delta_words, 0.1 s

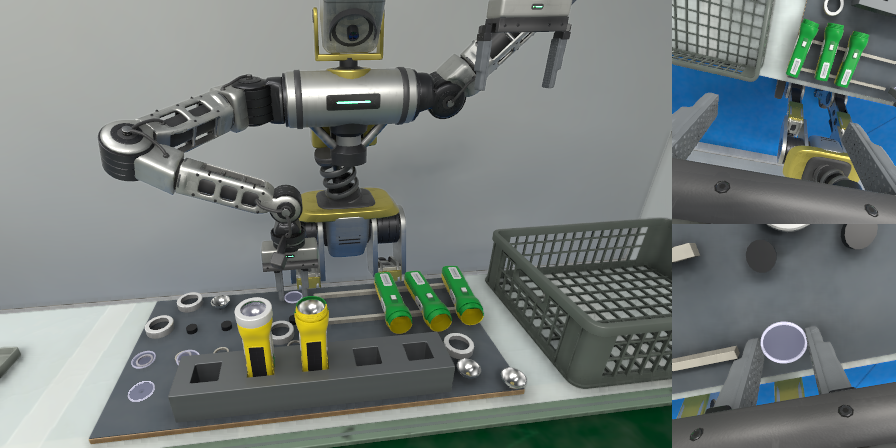R -101 489 668, 0 100 0, -99 0 -12, 38. L 297 68 671, 0 100 0, -99 0 -12, 110. Base. Camera 520, -1 44 90, 100 2 0

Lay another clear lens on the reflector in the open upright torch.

R right 6 up 42 near 20 tipaway 0 close 2 L right 0 B500500500
